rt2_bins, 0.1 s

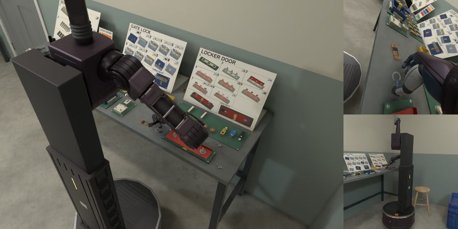R 283 -102 814, 0 0 -100, 50 87 0, 22, tips 14 16 91, 14 63 91, 5 36 63, -8 33 55, -18 32 50. Base. Camera -452 -721 1803, 59 43 -68, 59 -81 0

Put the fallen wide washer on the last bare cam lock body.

0 127 128 124 128 128 128 185 128 128 128 128 128 128 128 128 128 128 128 128 128 128 128 128 128 128
